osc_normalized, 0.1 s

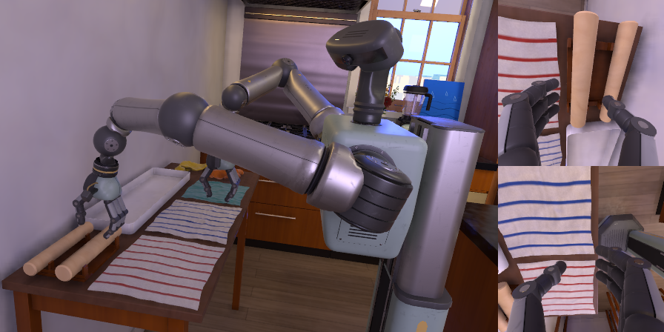R 426 -227 150, -1 1 -100, -100 0 1, 45, tips 0 -32 145, 23 30 147, 0 30 147, -23 30 147. L 697 24 114, 18 0 -98, 98 0 18, 67, tips 0 43 145, 23 -42 147, 0 -42 147, -23 -42 147. Base. Camera 210 829 545, 12 -96 -27, -99 -14 8

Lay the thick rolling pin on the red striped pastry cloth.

[0.000, 0.000, 0.000, 0.000, 0.000, 0.000, 0.29, 0.000, 0.000, 0.000, 0.000, 0.000, 0.000, 0.000, 0.000, 0.000, 0.000, 0.000, 0.000, 0.004, 0.001, -0.027, 0.000, 0.000, 0.000, -0.08, 0.000, 0.000, 0.000, 0.000, 0.000, 0.000, 0.000, 0.000, 0.000, 0.000, 0.000, 0.000, 0.000, 0.000, 0.000]
